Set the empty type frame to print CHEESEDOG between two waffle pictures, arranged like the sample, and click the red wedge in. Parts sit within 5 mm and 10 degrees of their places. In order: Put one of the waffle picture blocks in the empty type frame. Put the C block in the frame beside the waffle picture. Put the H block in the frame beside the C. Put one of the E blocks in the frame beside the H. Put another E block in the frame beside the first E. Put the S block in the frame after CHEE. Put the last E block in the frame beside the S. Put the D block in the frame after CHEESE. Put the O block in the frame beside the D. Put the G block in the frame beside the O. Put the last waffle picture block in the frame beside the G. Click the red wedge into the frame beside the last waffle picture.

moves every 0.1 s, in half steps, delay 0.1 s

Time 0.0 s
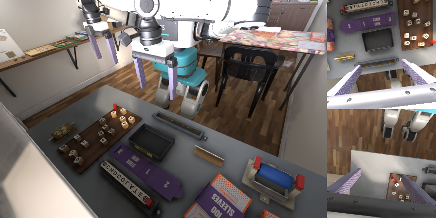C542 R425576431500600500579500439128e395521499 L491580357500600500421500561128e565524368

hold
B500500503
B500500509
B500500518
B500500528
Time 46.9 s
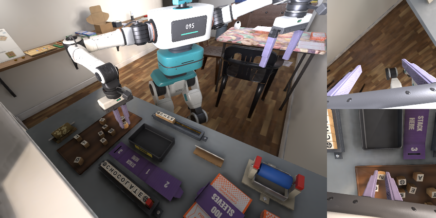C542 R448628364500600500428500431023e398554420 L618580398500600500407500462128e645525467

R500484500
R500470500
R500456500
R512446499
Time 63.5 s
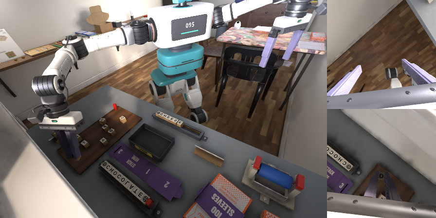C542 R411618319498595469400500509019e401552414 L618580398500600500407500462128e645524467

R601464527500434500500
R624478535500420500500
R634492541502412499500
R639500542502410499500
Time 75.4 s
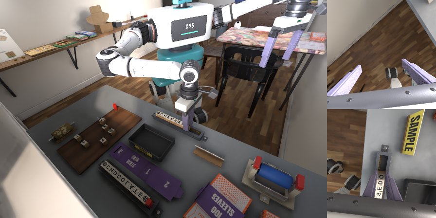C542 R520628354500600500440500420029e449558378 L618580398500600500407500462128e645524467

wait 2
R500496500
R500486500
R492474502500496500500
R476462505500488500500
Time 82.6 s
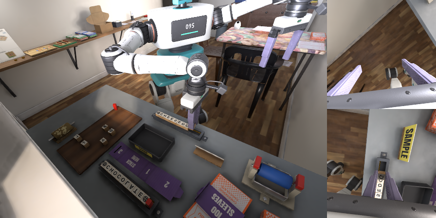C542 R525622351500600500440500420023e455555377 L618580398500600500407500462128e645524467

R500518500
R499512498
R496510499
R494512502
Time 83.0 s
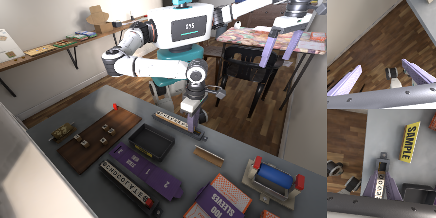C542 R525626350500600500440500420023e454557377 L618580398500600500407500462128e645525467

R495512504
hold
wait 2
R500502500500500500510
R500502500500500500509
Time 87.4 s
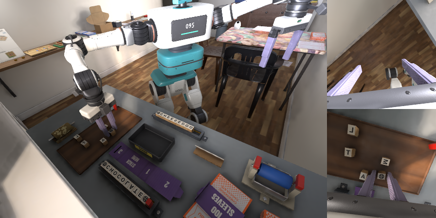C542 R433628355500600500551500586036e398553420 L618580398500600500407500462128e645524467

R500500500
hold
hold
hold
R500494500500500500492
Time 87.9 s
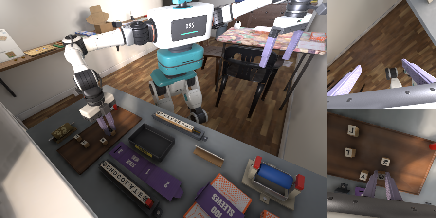C542 R433628355500600500551500586023e398553421 L618580398500600500407500462128e645524467

R500482500
R500468500
R500454500502498499500
R512446499502488499500
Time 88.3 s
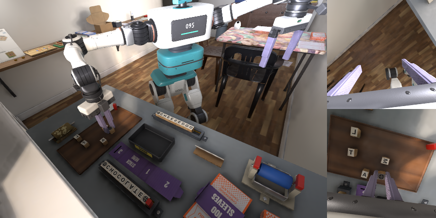C542 R433625355500600499551500586023e398552421 L618580398500600500407500462128e645524467

R531446500501472502500
R557452496501450502500
R583464493500424500500
R604478491500406500500
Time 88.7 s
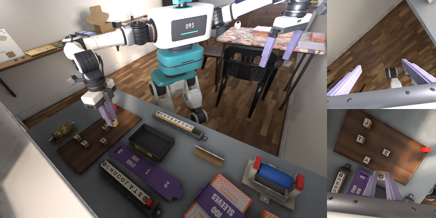C542 R443612354500600500523500597023e400552417 L618580398500600500407500462128e645524467

R612492491500400500500e544496434 Le500502500
R614500491500398500500e552490433
R614500491499396498500
R614500493501394498500
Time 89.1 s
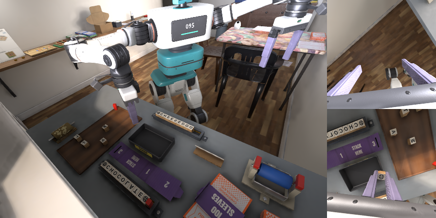C542 R467610352499600500448500585023e409552402 L618580398500600500407500462128e645524467

R614500493501396498500
R614502493499396498500
R614504491499396498500
R614508491499396498500
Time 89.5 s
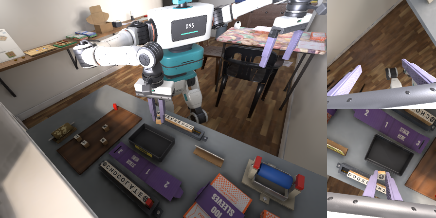C542 R493610350500600501402500520023e426552388 L618580398500600500407500462128e645524467

R614518491498394499500
R610528492498398499500e590504466
R602534494499406498500
R581530494499424498500
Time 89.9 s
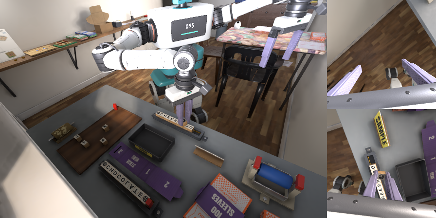C542 R515614349499600501412500452023e447553378 L618580398500600500407500462128e645524467

R553524495499450498500
R528512496499472498500
R510504497
hold
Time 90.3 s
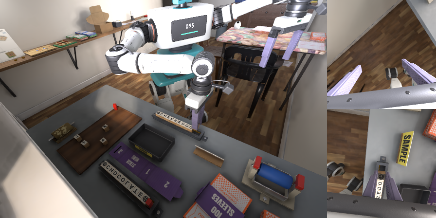C542 R529619348500600501440500420023e459555376 L618580398500600500407500462128e645524467

hold
hold
R501512502
R501526502
R500528500
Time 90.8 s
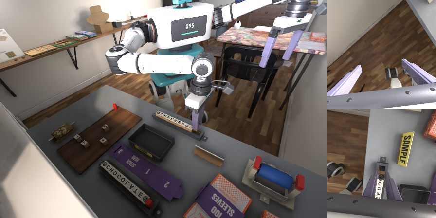C542 R529620348500600500440500420023e459556376 L618580398500600500407500462128e645524467

R498522501
R498514501
R498510499
R498512499
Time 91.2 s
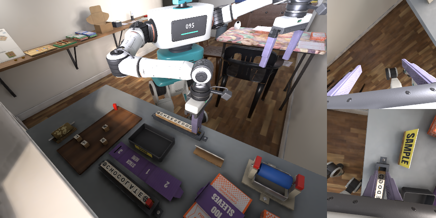C542 R528625348500600500440500420023e459558376 L618580398500600500407500462128e645524467

R496514501
R497510503
hold
hold
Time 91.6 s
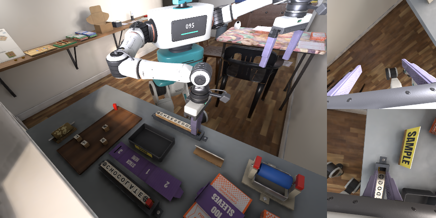C542 R528628348500600500440500420023e458559376 L618580398500600500407500462128e645524467

R500500500500500500510
R500500500500500500509
hold
hold
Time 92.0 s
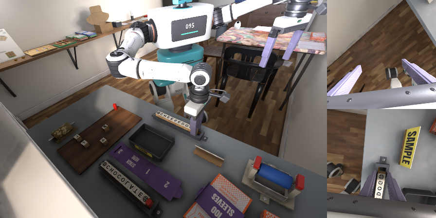C542 R528628348500600500440500420033e458559376 L618580398500600500407500462128e645524467

hold
R500490500
R498480501
R486468508500504500500
R468458518500510500504
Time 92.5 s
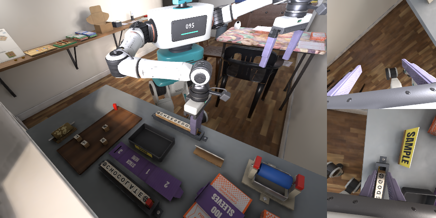C542 R528626348500600500440500420032e458558376 L618580398500600500407500462128e645524467

R436452531500518500500
R406456543500524500500
R388466553500530500500
R380476559502534501500
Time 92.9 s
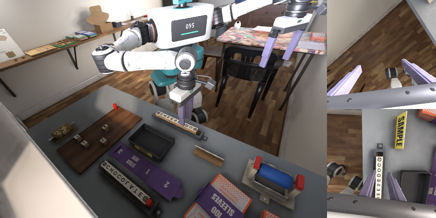C542 R514616355500600499430500428036e443554380 L618580398500600500407500462128e645525467

R376488562502534501500
R376496560502534501500
R374500561502534501500
R374502561502534501500
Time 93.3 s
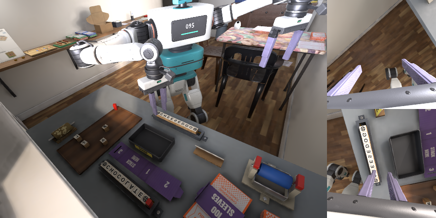C542 R487612368501600499414500449036e417553395 L618580398500600500407500462128e645525467

R376502560502534501500
R376504562502534501500
R376512562502534501500e438496649
R378518560502534501500e458496651
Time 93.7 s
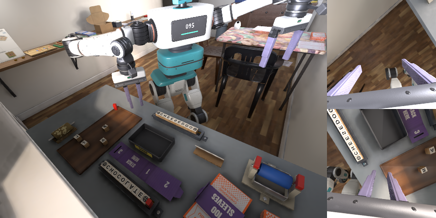C542 R459613381500600499404500473036e397552423 L618580398500600500407500462128e645525467

R385524556501532502500e476500644
R398526550501528502500
R425520536501520502500
R454512521501512502500
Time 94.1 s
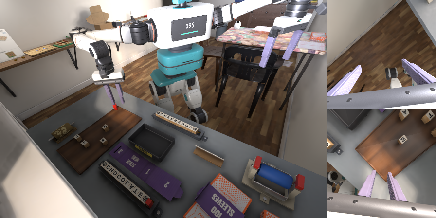C542 R434618393500600500400500497036e391551455 L618580398500600500407500462128e645524467

R478506510
hold
hold
hold
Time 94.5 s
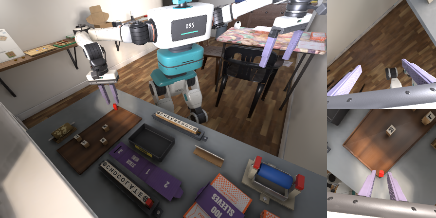C542 R428619397500600500400500502036e391551463 L618580398500600500408500462128e645524467

R499508498500502500500
R499518498
R499528498
R500532500
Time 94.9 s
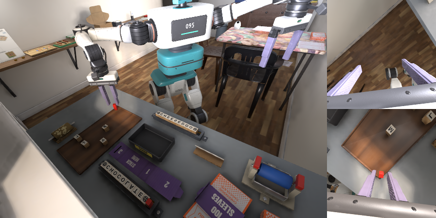C542 R428621396500600500400500503036e391551462 L618580398500600500407500462128e645524467

R500524500
R500514500
hold
hold
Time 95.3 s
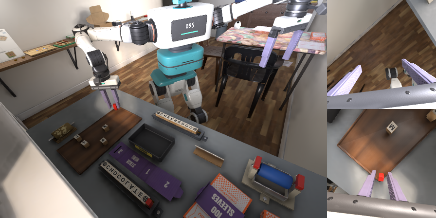C542 R428627396500600500400500503036e391550461 L618580398500600500407500462128e645524467

hold
R500500500500500500464
hold
hold
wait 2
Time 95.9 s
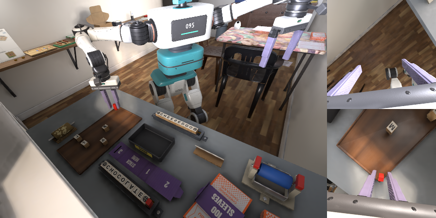C542 R428627396500600500400500503023e391550461 L618580398500600500407500462128e645524467

hold
R500494500
R500484500
R502470499e501508502
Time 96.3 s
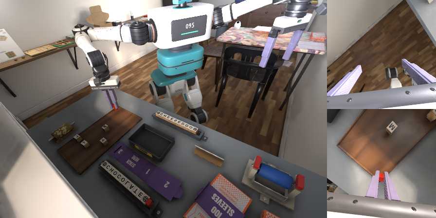C542 R428626396500600500400500503014e391550461 L618580398500600500407500462128e645524467

R502456499
R511446495502496499500
R529444485502492499500
R554452472500486500500
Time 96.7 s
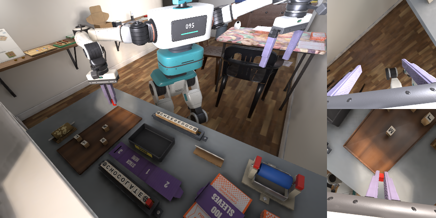C542 R428619396500600500400500503014e391551461 L618580398500600500407500462128e645524467

R582466458500478500500
R600480451500474500500
R608492447500472500500
R609500446499472498500
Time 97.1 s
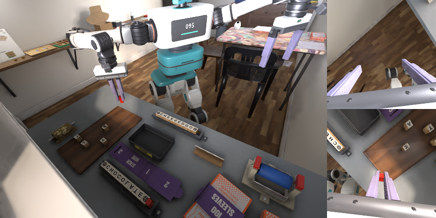C542 R446609387499600500401499487014e392551439 L618580398500600500407500462128e645524467

R611502444499472498500
R611500444499470498500
R611500444499470498500e576504387
R611500446499470498500e584498399
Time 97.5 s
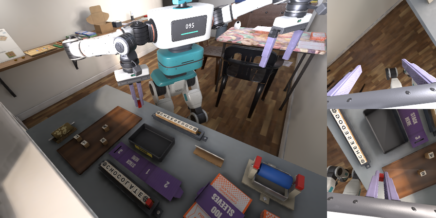C542 R470609375499600501406500465014e404553409 L618580398500600500407500462128e645524467

R611500444498470499500e591498410
R609502444498472499500
R609502444498472499500
R611508444498470499500
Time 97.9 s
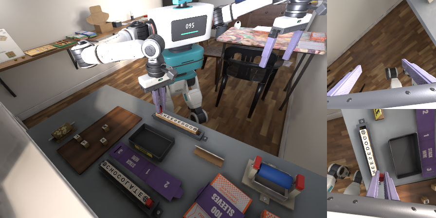C542 R495609363500600501416500445014e425553388 L618580398500600500408500462128e645524467

R611518444498470499500
R605528445498472499500
R598534449498474499500
R579532457498478499500
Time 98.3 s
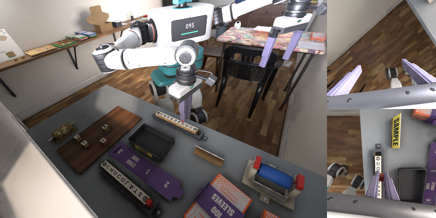C542 R519612351499600501431500428014e450554377 L618580398500600500407500462128e645524467

R552522471498486499500
R526512482498492499500
hold
hold
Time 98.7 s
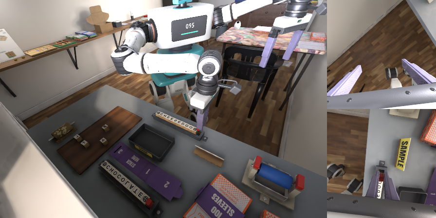C542 R532617345499600500440500420014e464556375 L618580398500600500407500462128e645524467

hold
R500500500
R500506500
R501518498
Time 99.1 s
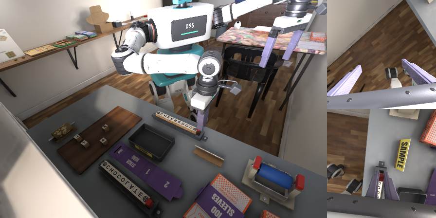C542 R532618344500600500440500420014e464556375 L618580398500600500407500462128e645524467

R501526498
R501526498
R500522500
R500520500
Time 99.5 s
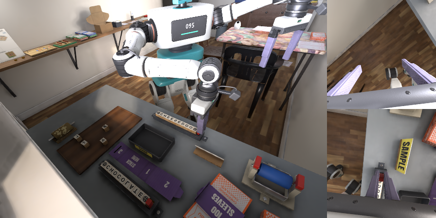C542 R532623344500600500440500420014e465558375 L618580398500600500407500462128e645524467

R500520500
R500522500
R499522498
R499530498
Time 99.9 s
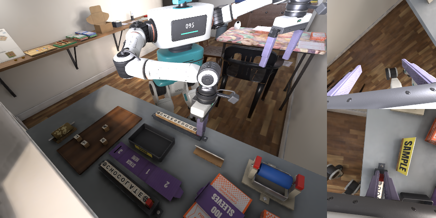C542 R532626344500600500440500420014e465560376 L618580398500600500407500462128e645524467

R499534498
hold
hold
R499520498
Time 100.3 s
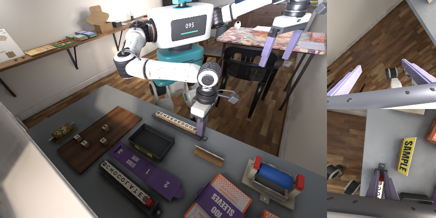C542 R532626344499600500440500420014e465560376 L618580398500600500407500462128e645524467

R499508498
R499502498
R499496498
hold
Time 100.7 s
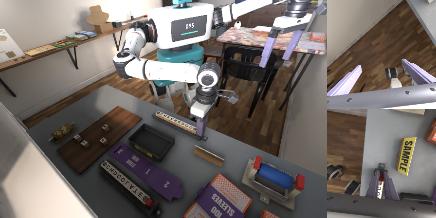C542 R532626344500600500440500420014e464560376 L618580398500600500408500462128e645525467

hold
R501496498500500500518
hold
hold
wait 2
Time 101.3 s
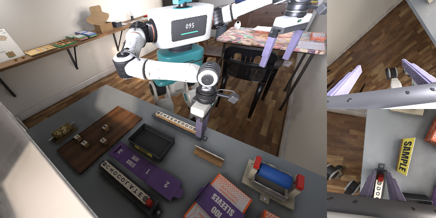C542 R533626344500600500440500420032e464560376 L618580398500600500407500462128e645524467

hold
R500492500
R500478500
R500458500500500500528
R500434500
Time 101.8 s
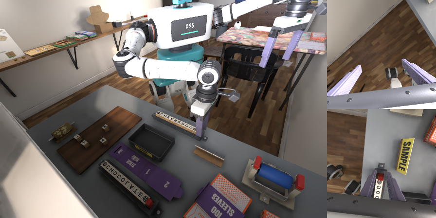C542 R533623344500600500440500420032e465559376 L618580398500600500407500462128e645524467

R498418501
R501412502
R501424502
R500448500
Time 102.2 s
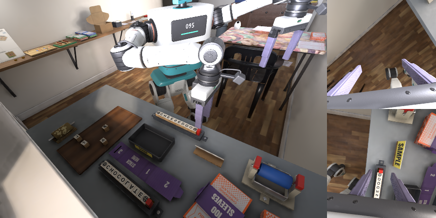C542 R533606344500600500440500420060e465551375 L618580398500600500407500462128e645524467

R499470498
hold
hold
hold
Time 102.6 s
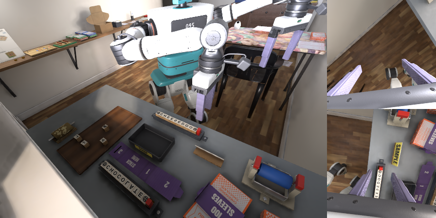C542 R533598344500600500440500420060e466547375 L618580398500600500407500462128e645524467

hold
hold
hold
hold
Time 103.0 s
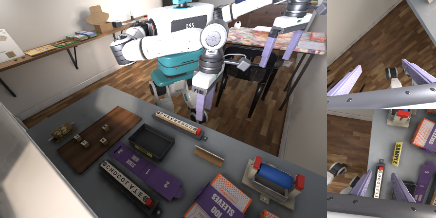C542 R533598344500600500440500420060e466547375 L618580398500600500407500462128e645524467

hold
hold
hold
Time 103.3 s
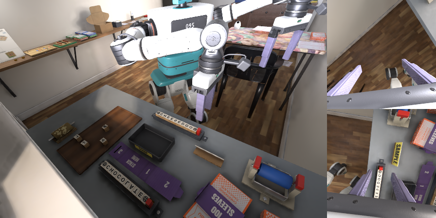C542 R533598344500600500440500420060e466547375 L618580398500600500407500462128e645524467

hold
hold
hold
hold
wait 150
done
